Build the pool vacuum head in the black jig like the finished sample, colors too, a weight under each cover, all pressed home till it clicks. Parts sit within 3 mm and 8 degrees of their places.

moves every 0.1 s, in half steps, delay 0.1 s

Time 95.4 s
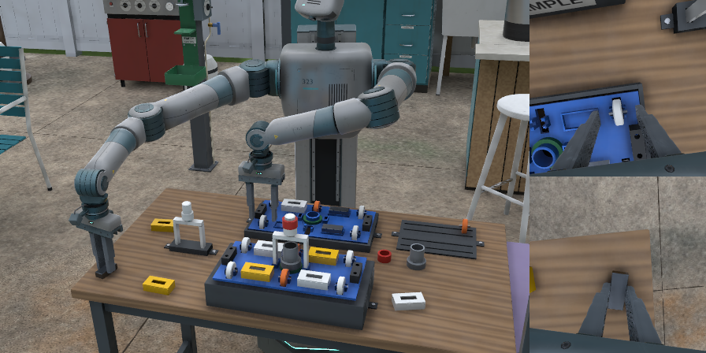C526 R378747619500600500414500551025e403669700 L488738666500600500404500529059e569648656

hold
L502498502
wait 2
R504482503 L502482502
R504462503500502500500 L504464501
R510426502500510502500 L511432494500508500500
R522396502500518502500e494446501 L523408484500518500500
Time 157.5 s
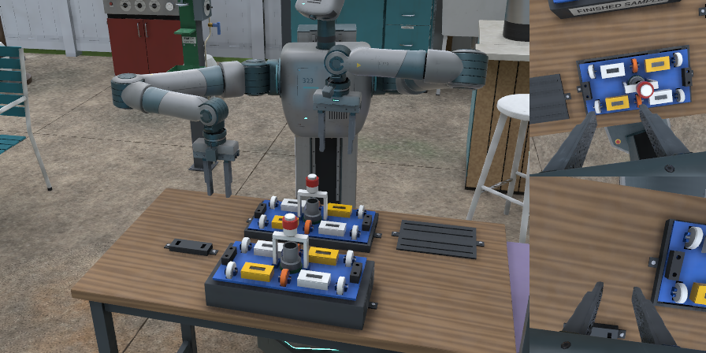C526 R455724680501600500596500470048e385653728 L548686669499600500404499528070e636626660

L638524491
L634534492
L630550491e620552555
L621564492e613558558
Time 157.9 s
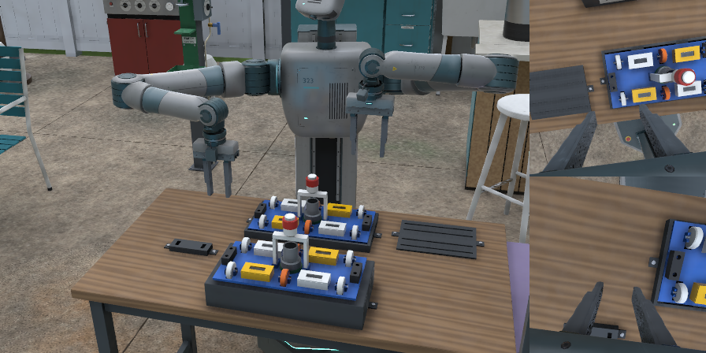C526 R455724680501600500595500470048e385653729 L570690667499600500404499528070e658633668

L609582494e600566555
L592598495e584570550
L572612495
L553620498
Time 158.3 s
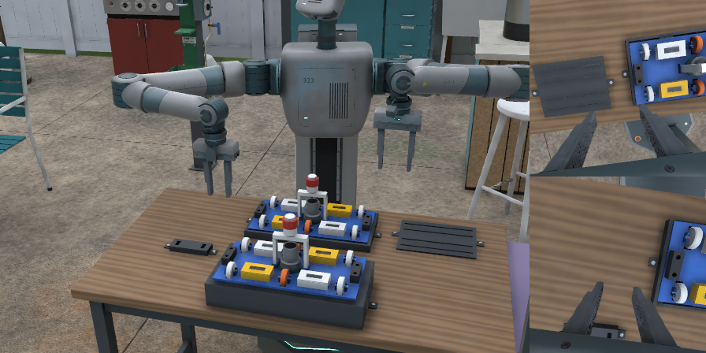C526 R455724680500600500596500470048e385653729 L588704665499600500404499528070e673644677

L533610500
L518590501
L508556501
hold
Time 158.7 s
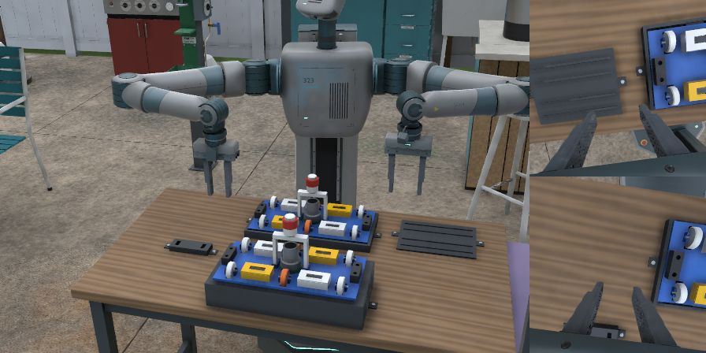C526 R455724680500600500596500470048e385653728 L593722665500600501404500528070e677654680

L502508502
hold
hold
hold
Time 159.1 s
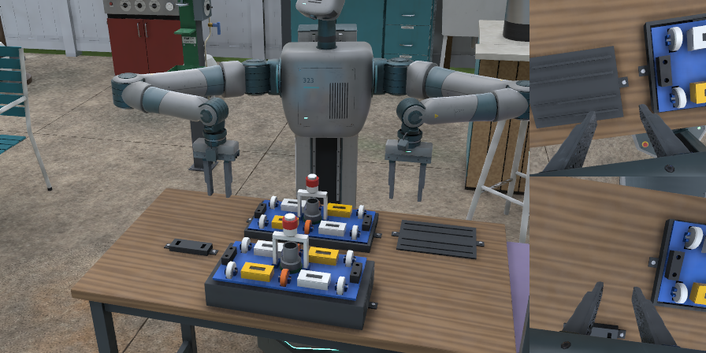C526 R455724680500600500596500470048e385653728 L594724665500600500404500528070e677655680

hold
hold
L498498502
hold
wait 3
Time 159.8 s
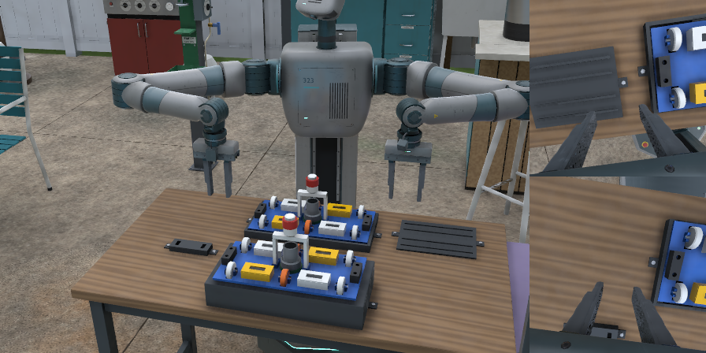C526 R455724680500600500596500470048e385653728 L593724665500600500404500528070e677655679

hold
hold
hold
hold
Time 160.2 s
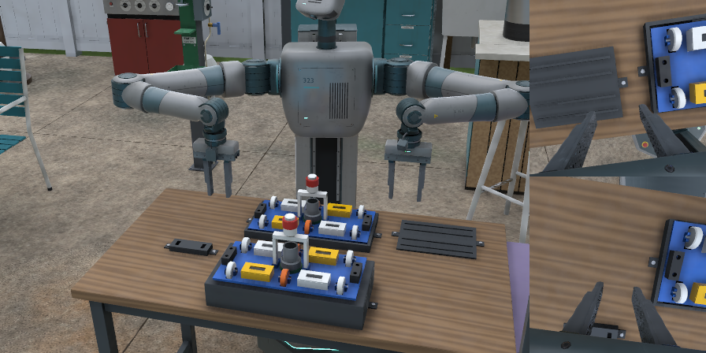C526 R455724680500600500596500470048e385653728 L593724665500600500404500528070e677655679

hold
hold
hold
hold
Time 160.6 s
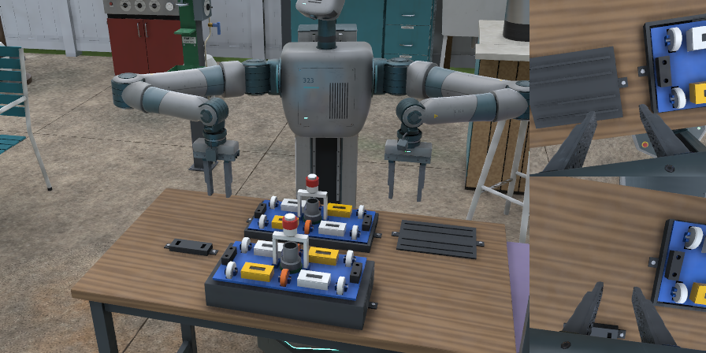C526 R455724680500600500596500470048e385653728 L593724665500600500404500528070e677655679

done
